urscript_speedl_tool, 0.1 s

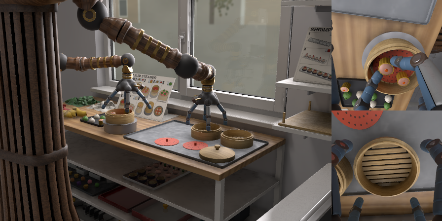R 225 587 2034, 0 100 0, 2 0 100, 186, tips 0 -103 179, 103 0 179, 0 103 179, -103 0 179. L -231 539 2164, -5 100 -1, 18 0 -98, 31, tips 0 25 179, 136 0 166, 0 -26 179, -135 0 166. Base. Camera 670, 0 25 97, 100 0 0

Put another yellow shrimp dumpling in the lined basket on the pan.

speedl(in_tool([0.000, 0.000, 0.000, 0.00, 0.00, 0.00]), a=5) # right
rq_move(12) # right
set_thumb([0.000, 0.000, 0.000]) # right
set_index([0.000, 0.000, 0.000]) # right
set_middle([0.000, 0.000, 0.000]) # right
set_ring([0.000, 0.000, 0.000]) # right
speedl(in_tool([-0.002, -0.004, 0.052, 0.00, 0.00, 0.00]), a=5) # left
rq_move(235) # left
set_thumb([0.000, 0.000, 0.000]) # left
set_index([0.000, 0.000, 0.000]) # left
set_middle([0.000, 0.000, 0.000]) # left
set_ring([0.000, 0.000, 0.000]) # left
set_base([0.000, 0.000, 0.00])
